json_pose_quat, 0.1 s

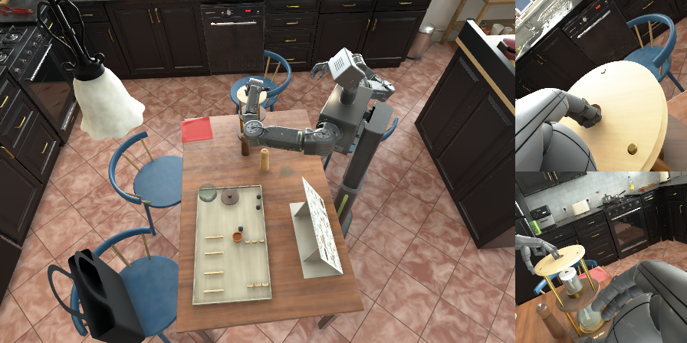R 301 -343 393, 8 86 -50, 100 -9 0, 27, tips 13 20 105, 18 59 106, 3 59 106, -11 60 102, -23 61 92. L 556 -67 342, -2 -3 -100, -68 73 -1, 65, tips 13 -2 105, 19 -78 106, 5 -80 105, -9 -36 47, -18 -35 43. Base. Camera -83 1112 1516, 27 -52 -81, -89 -46 0
{"right": {"position": [0.301, -0.343, 0.393], "rotation": [0.337, -0.639, -0.585, -0.368], "gripper": 0.027, "thumb": [0.013, 0.020, 0.105], "index": [0.018, 0.059, 0.106], "middle": [0.003, 0.059, 0.106], "ring": [-0.011, 0.060, 0.102], "little": [-0.023, 0.061, 0.092]}, "left": {"position": [0.556, -0.067, 0.342], "rotation": [0.012, 0.368, -0.930, 0.010], "gripper": 0.065, "thumb": [0.013, -0.002, 0.105], "index": [0.019, -0.078, 0.106], "middle": [0.005, -0.080, 0.105], "ring": [-0.009, -0.036, 0.047], "little": [-0.018, -0.035, 0.043]}, "base": [0.000, 0.000, 0.000]}

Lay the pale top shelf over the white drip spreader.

{"right": {"position": [0.301, -0.343, 0.394], "ring": [-0.011, 0.059, 0.102]}, "left": {"position": [0.556, -0.067, 0.332], "rotation": [0.011, 0.368, -0.930, 0.012], "gripper": 0.050, "thumb": [0.015, -0.035, 0.101], "index": [0.022, -0.062, 0.106], "middle": [0.002, -0.062, 0.103], "ring": [-0.009, -0.035, 0.047]}}
